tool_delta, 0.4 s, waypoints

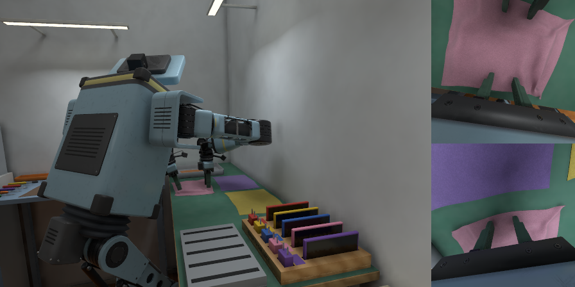R -53 363 1166, 0 100 0, 22 1 -98, 41. L -193 360 1135, 30 95 6, 21 -1 -98, 39. Base. Camera 1176, 0 13 99, 100 3 0

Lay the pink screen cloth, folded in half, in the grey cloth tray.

R500500503500500500497 L499500502500500500500 B500500500
